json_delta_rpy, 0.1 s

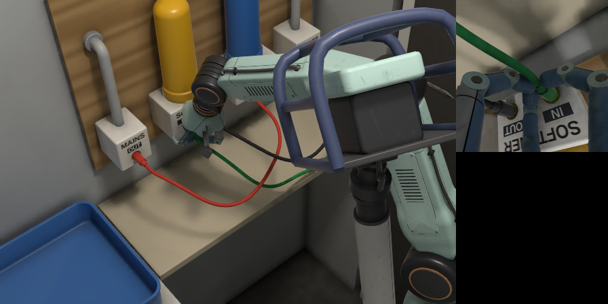R 524 156 191, 40 -3 -92, 82 45 35, 4, tips 0 -4 131, 14 10 133, -8 2 130. Camera -423 738 1276, 57 -40 -72, -62 -78 -6

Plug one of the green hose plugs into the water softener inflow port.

{"arm": {"position": {"x": 0.2, "y": 0.1, "z": 0.6}, "grip": 0.22, "thumb": {"thumb_x": 0.0, "thumb_y": -8.4, "thumb_z": -0.1}, "index": {"index_x": 10.1, "index_y": 6.8, "index_z": 3.0}, "middle": {"middle_x": -12.0, "middle_y": 6.8, "middle_z": 2.9}}}
